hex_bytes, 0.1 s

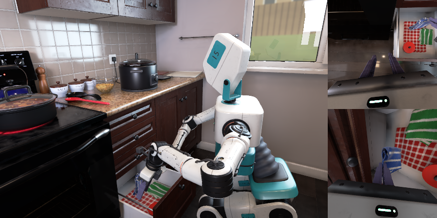R -164 798 1144, -74 62 28, 46 76 -45, 4. L -119 646 772, -34 93 14, 40 0 92, 45. Base. Camera 1226, -1 31 95, 100 3 0

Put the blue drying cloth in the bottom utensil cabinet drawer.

80B81689C82D803809FFF800800800800800800A52800800800
